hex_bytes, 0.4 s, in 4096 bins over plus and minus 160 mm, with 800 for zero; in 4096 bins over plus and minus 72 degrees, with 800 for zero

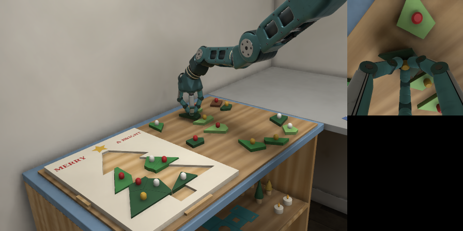R 39 523 1286, 0 99 11, 88 5 -48, 10, tips 0 -13 152, 12 7 152, -12 7 153. Base. Camera 566, -2 39 92, 100 6 0

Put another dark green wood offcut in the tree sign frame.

6587FC59981B7F370EFFF800800800800800800800800800800800800
